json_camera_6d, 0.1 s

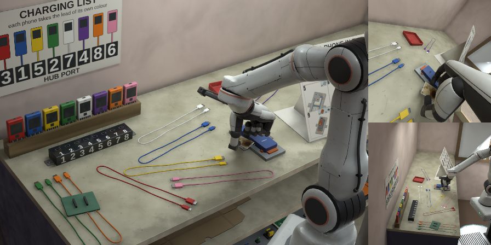R 178 63 1877, -8 82 56, 57 -43 70, 21, tips 24 38 155, 24 96 156, 9 63 92, -14 59 82, -31 58 75. Camera 1139, 8 -82 -57
{"arm": {"position": [0.178, 0.063, 1.877], "rotation": [-0.817, -0.376, 0.437, 0.571, -0.429, 0.700], "gripper": 0.021, "thumb": [0.024, 0.038, 0.155], "index": [0.024, 0.096, 0.156], "middle": [0.009, 0.063, 0.092], "ring": [-0.014, 0.059, 0.082], "little": [-0.031, 0.058, 0.075]}}

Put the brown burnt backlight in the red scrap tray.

{"arm": {"position": [0.182, 0.027, 1.911], "rotation": [-0.846, -0.356, 0.397, 0.528, -0.454, 0.718], "gripper": 0.005, "thumb": [0.024, 0.041, 0.154], "index": [0.024, 0.094, 0.155], "middle": [0.009, 0.063, 0.092], "ring": [-0.014, 0.060, 0.081], "little": [-0.030, 0.058, 0.074]}}
